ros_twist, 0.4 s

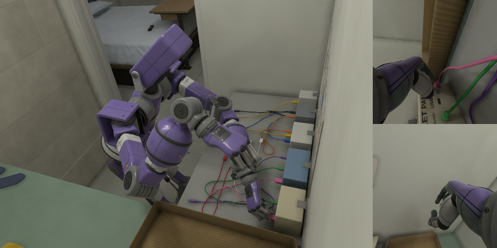R 604 -368 448, 46 -6 -89, 78 -45 43, 10, tips 17 29 107, 18 65 108, 7 43 74, -10 41 66. L 643 -243 56, 74 -6 -67, 1 100 -7, 6, tips 14 -32 124, 16 -59 125, 7 -45 63, -11 -43 56. Base. Camera 724 -865 1015, -39 68 -62, 91 38 -15

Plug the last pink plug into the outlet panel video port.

right_twist: {linear: {x: 0.000, y: 0.000, z: 0.000}, angular: {x: 0.00, y: 0.00, z: 0.00}}
right_gripper: {position: 0.010}
right_thumb: {thumb_x: 0.000, thumb_y: 0.000, thumb_z: 0.000}
right_index: {index_x: 0.000, index_y: 0.000, index_z: 0.000}
right_middle: {middle_x: 0.000, middle_y: 0.000, middle_z: 0.000}
right_ring: {ring_x: 0.000, ring_y: 0.000, ring_z: 0.000}
left_twist: {linear: {x: -0.030, y: -0.013, z: 0.000}, angular: {x: 0.00, y: 0.00, z: 0.00}}
left_gripper: {position: 0.000}
left_thumb: {thumb_x: 0.000, thumb_y: 0.000, thumb_z: 0.000}
left_index: {index_x: 0.000, index_y: 0.000, index_z: 0.000}
left_middle: {middle_x: 0.000, middle_y: 0.000, middle_z: 0.000}
left_ring: {ring_x: 0.000, ring_y: 0.000, ring_z: 0.000}
cmd_vel: {linear: {x: 0.001, y: 0.000}, angular: {z: 0.001}}
